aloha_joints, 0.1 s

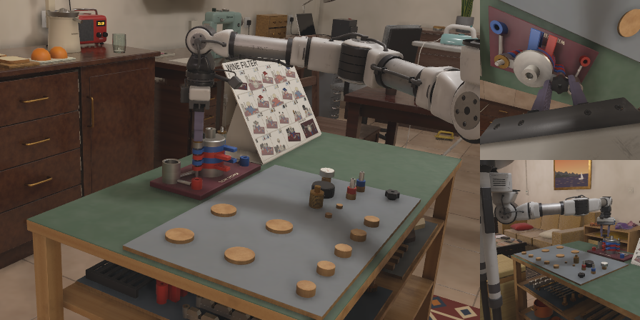R joints 29 94 -90 60 -87 92 167, 897 9 129, 0 0 -100, -69 72 0, 33. Torso joints 594. Base. Camera -31 969 497, 61 -73 -31, -76 -65 6
[0.513, 1.635, -1.566, 1.051, -1.517, 1.606, 2.920, 0.30, 0.594, 0.000, 0.000, 0.000]

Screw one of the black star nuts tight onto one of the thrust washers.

[0.513, 1.635, -1.566, 1.051, -1.517, 1.606, 2.919, 0.39, 0.594, 0.000, 0.000, 0.000]
